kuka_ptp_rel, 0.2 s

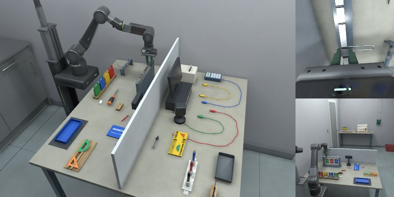R joints -11 48 53 0 79 -80, 691 61 200, 0 0 -100, -100 -2 0, 22. Torso joints 485. Base. Camera 1281 -1401 1162, -30 71 -64, 93 36 -4

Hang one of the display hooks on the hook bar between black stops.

PTP_REL {A1 -0.02, A2 0.12, A3 0.16, A4 -0.07, A5 -0.31, A6 0.01}
GRIP(35.9)
